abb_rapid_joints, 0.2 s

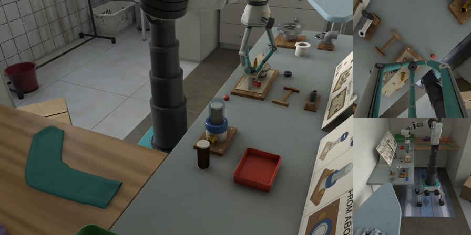R joints 66 54 -80 119 -108 88 57, 382 -168 910, 0 0 -100, -99 -12 0, 21, tips 0 -15 199, 15 9 199, -15 10 198. Torso joints 434. Base. Camera 543 -1125 1377, -34 76 -56, 92 38 -5
MoveAbsJ [65.8,54.3,-79.8,118.7,-107.5,88.3,56.6], vmax, fine, tool0;
g_MoveTo 21.1;
Set_thumb [0.0,-15.1,199.2];
Set_index [15.3,9.2,198.6];
Set_middle [-15.0,9.6,198.5];
Set_torso [433.7];
Set_base [0.0,0.0,0.0];

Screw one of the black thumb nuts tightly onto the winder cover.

MoveAbsJ [63.7,54.4,-77.1,118.8,-108.0,89.6,92.4], vmax, fine, tool0;
g_MoveTo 6.6;
Set_thumb [0.0,-3.5,195.7];
Set_index [-2.2,0.0,191.9];
Set_middle [1.8,0.8,191.7];
